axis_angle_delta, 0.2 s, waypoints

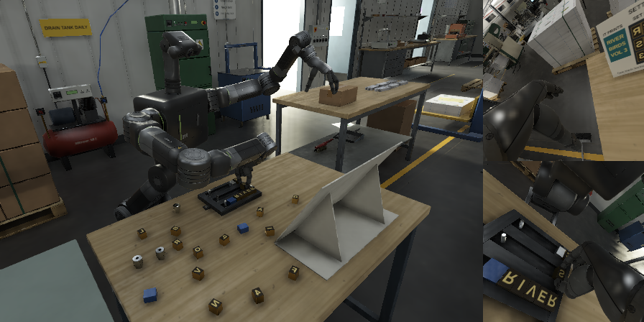R 340 -8 34, -1 0 -100, -93 37 1, 11, tips 15 29 124, 15 64 125, 7 45 63, -10 43 56, -22 42 51. L 540 339 356, 0 0 -100, -100 1 0, 96, tips 15 12 123, 21 -106 124, 4 -106 125, -13 -107 122, -28 -104 102. Base. Camera 823 -905 612, -43 79 -42, 88 46 -4

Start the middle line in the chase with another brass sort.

right position: 0.0 0.0 0.0; gripper: 0.0; thumb: 0.0 0.3 -0.1; index: 0.1 -0.4 -0.1; middle: 0.0 -0.1 0.0; ring: 0.0 0.0 0.0; little: 0.1 0.0 0.0
left position: 0.0 0.0 0.0
base: 0.0 0.0 0.0
